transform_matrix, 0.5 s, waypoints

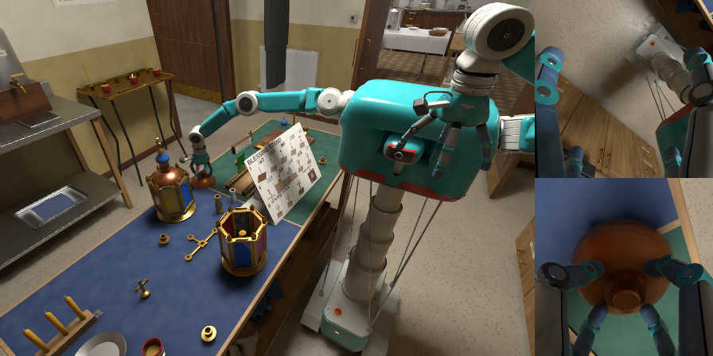R 195 -824 854, 2 -6 -100, -95 -32 0, 52, tips 0 -33 123, 33 0 123, 0 33 123, -32 0 123. L 413 67 1359, 0 0 -100, 0 -100 0, 126, tips 0 73 123, 73 0 123, 0 -73 123, -73 0 123. Base. Camera 975 8 1645, -69 -41 -60, -50 86 -1
right matrix: 0.315 -0.949 0.019 0.195 -0.947 -0.316 -0.065 -0.824 0.067 0.002 -0.998 0.854; gripper: 0.052; thumb: 0.000 -0.033 0.123; index: 0.033 0.000 0.123; middle: 0.000 0.033 0.123; ring: -0.032 0.000 0.123
left matrix: 1.000 0.001 -0.002 0.413 0.001 -1.000 -0.001 0.067 -0.002 0.001 -1.000 1.359; gripper: 0.126; thumb: 0.000 0.073 0.123; index: 0.073 0.000 0.123; middle: 0.000 -0.073 0.123; ring: -0.073 0.000 0.123
base: 0.000 0.000 0.000

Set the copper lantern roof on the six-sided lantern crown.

right matrix: 0.315 -0.949 0.019 0.196 -0.947 -0.316 -0.065 -0.824 0.067 0.003 -0.998 0.854; gripper: 0.041; thumb: 0.000 -0.028 0.123; index: 0.028 0.000 0.123; middle: 0.000 0.028 0.123; ring: -0.027 0.000 0.123
left matrix: 1.000 0.000 -0.001 0.413 0.000 -1.000 0.000 0.067 -0.001 0.000 -1.000 1.359
